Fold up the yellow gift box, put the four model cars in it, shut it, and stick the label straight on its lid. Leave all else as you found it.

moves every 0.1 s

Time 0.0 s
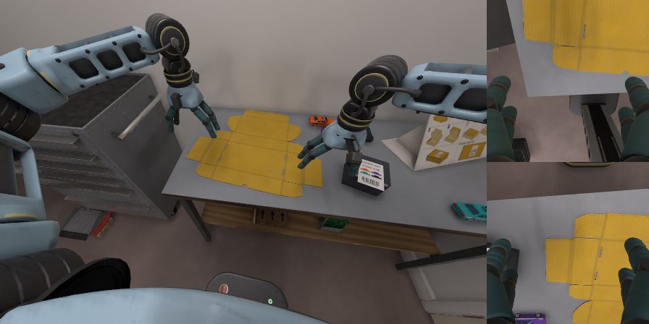C550 R558585322500600500402500519112t519434631i519566631m481566631r481434631e607520264 L464576350500600500598500481112t519566631i519434631m481434631r481566631e405532301 E511550

R500500499 L500499499
E490497
E466490
E432479
E399469
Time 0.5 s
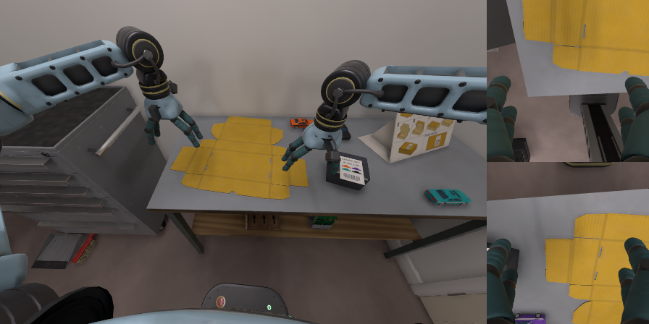C547 R543586329500600500400500504112t519434631i519566631m481566631r481434631e601521280 L445577342500600500600500497112t519566631i519434631m481434631r481566631e395533285 E502547

E378463
E373462
E385465
R501499499 E414474
hold
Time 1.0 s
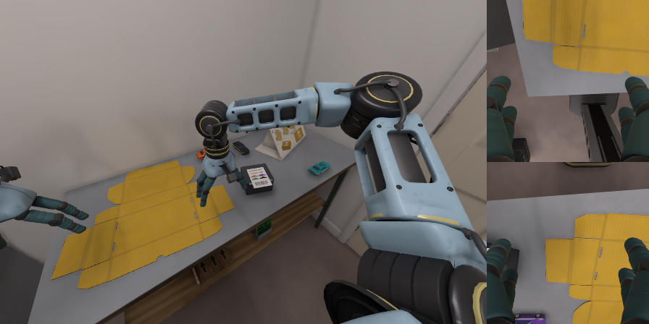C537 R482589334500600500415500448112t519434631i519566631m481566631r481434631e557524325 L394580291500600500585500552112t519566631i519434631m481434631r481566631e384536216 E469537

L501500499
hold
hold
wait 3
R501498499 L501498499
R501493499e499494500 L501493499e500494501
